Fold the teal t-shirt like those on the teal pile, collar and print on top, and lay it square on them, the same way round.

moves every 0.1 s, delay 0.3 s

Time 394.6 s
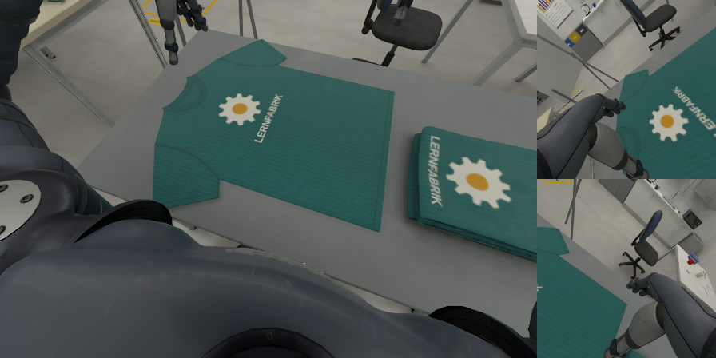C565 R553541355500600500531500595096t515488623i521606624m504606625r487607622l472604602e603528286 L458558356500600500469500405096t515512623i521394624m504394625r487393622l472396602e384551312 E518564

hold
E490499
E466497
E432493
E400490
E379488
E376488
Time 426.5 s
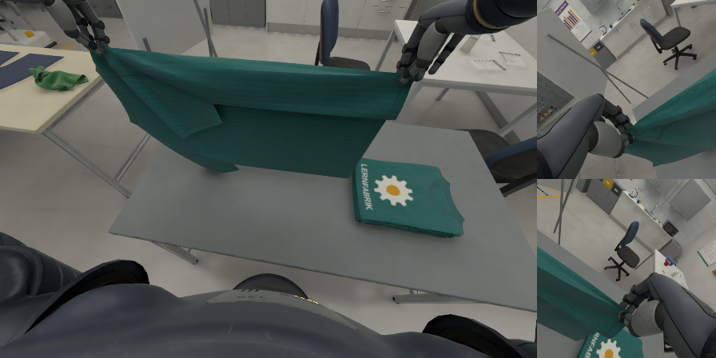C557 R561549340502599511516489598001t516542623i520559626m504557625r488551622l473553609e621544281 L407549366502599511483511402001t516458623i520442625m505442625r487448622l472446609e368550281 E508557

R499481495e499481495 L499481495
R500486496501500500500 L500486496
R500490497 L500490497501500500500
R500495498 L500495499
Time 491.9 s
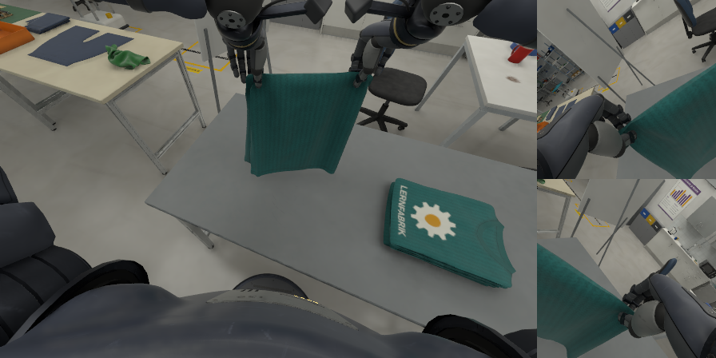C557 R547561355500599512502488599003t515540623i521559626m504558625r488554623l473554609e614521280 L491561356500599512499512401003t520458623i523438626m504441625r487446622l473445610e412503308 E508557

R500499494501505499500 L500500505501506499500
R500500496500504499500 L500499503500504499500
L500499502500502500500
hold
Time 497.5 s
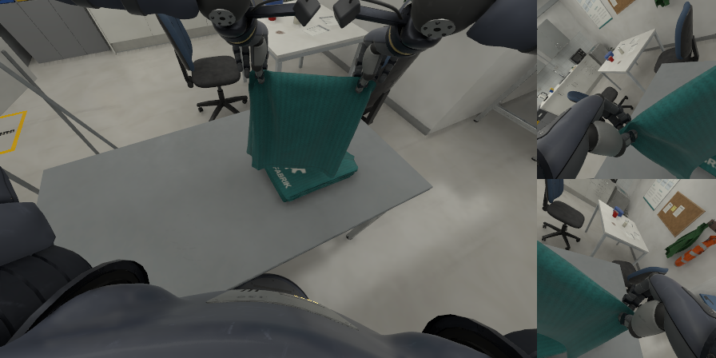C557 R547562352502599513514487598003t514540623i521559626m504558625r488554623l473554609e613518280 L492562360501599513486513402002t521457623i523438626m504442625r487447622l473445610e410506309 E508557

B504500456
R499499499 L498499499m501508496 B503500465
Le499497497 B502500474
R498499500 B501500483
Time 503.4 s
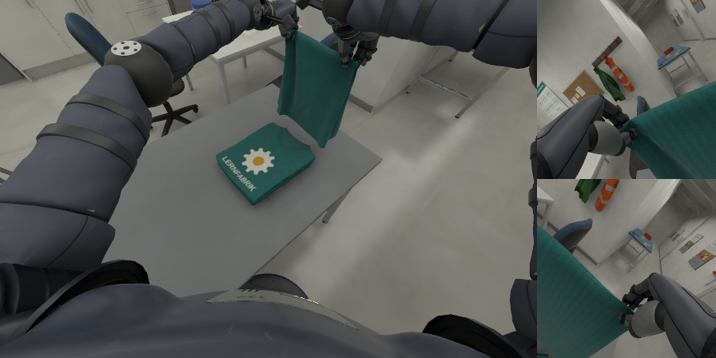C557 R552571392516597518565475572003t514540623i521559626m504558625r488554623l473554609e581524304 L516571435532584544451554432001t522455622i519437627m504442625r487447622l473445610e448546329 E508557

hold
hold
hold
hold
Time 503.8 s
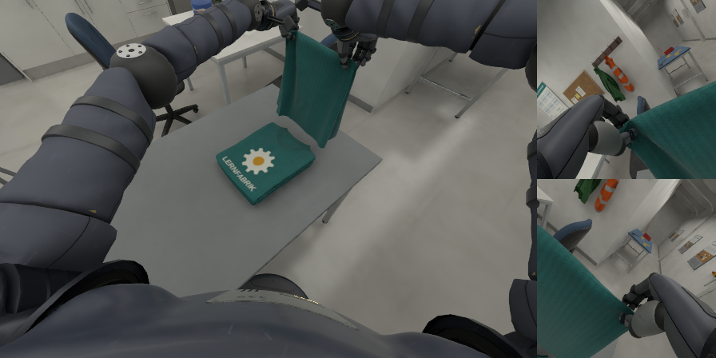C557 R552571392517597518565475571003t514540623i521559626m504558625r488554623l473554609e582524305 L516571435532584544451555432001t522455622i519437627m504442625r487447622l473445610e448546329 E508557

hold
hold
hold
hold
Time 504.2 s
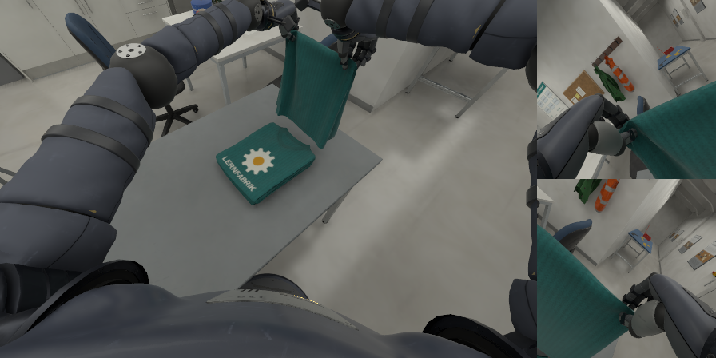C557 R552571392517597518565475572003t514540623i521559626m504558625r488554623l473554609e582524304 L516571435532584544451554432001t522455622i519437627m504442625r487447622l473445610e447545329 E508557

hold
hold
hold
hold
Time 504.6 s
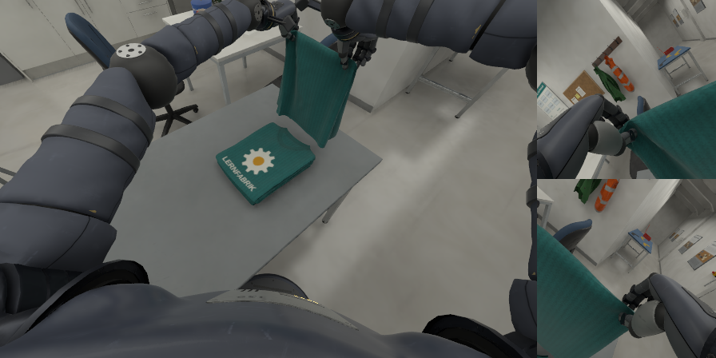C557 R552571392517597518565475572003t514540623i521559626m504558625r488554623l473554609e582524304 L516571435532584544451554432001t522455622i519437627m504442625r487447622l473445610e447545329 E508557

hold
hold
hold
R500504499 L500504500
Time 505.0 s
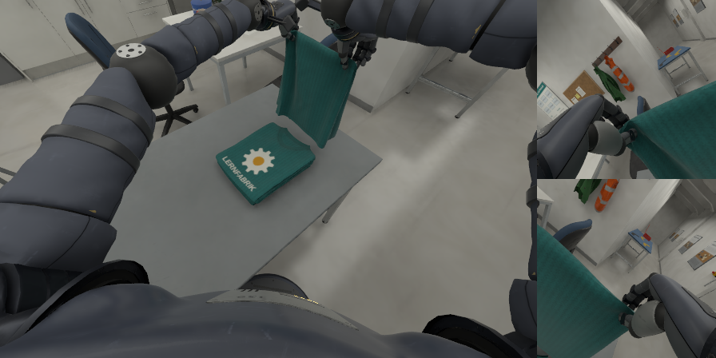C557 R552571392517597518565475572003t514540623i521559626m504558625r488554623l473554609e582524304 L516571435532584544451554432001t522455622i519437627m504442625r487447622l473445610e447545329 E508557

R500509499 L499509500
R500514499 L499514500500501500500
R500517499 L499517500499501501500
R499519499 L499519500499501501500
R499519498499501501500 L498519499499501501500
R498517498e498505502 L497517499499501500500
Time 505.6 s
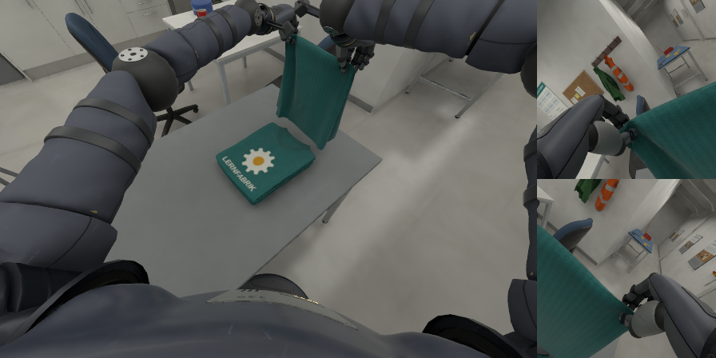C557 R552574392517597518565475572003t514540623i521559626m504558625r488555623l473554609e582525305 L516574435532584544451554432001t522455622i519437627m504442625r487447622l473445610e447548329 E508557

R497514497 L496514498499501500500
R496510496 L496510497499502501500
R495507495 L495506496499502501500
R493505493501500499500 L492505494498502501500
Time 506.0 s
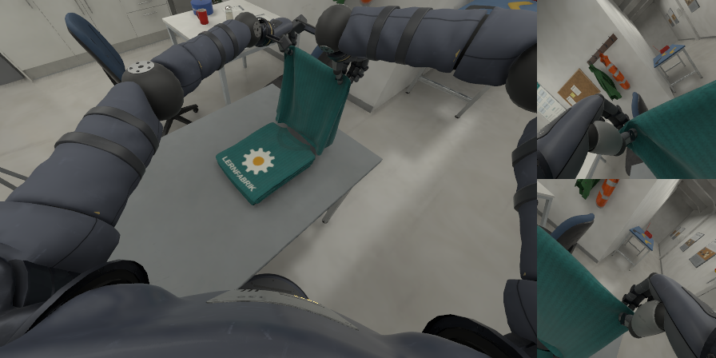C557 R552583392516597517566477571003t514540623i521559626m504558625r488555623l473554609e581529306 L515583434532585542449553432001t522455622i519437627m504442625r487447622l473445610e447553329 E508557

R489503490501501499500 L489504491498503502500
R485503487 L485502489498503502500e476495501
R483502485 L483502486498503501500e471493500
R483502484501501499500 L481502485498503501500
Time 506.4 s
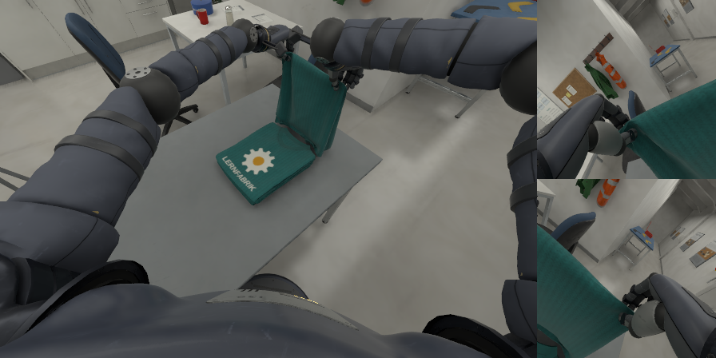C557 R550586390516597518566476571003t514540623i521559626m504558625r488555623l473554609e581530306 L513586433531586540446551433001t522455622i519437627m504442625r487447622l473445610e444554329 E508557

R483501485e492495502 L482501485498503501500
R483503485e491496503 L483502485499503501500
R484504485501500499500e492499503 L483503485499503501500
R485505486e493500502 L484505487
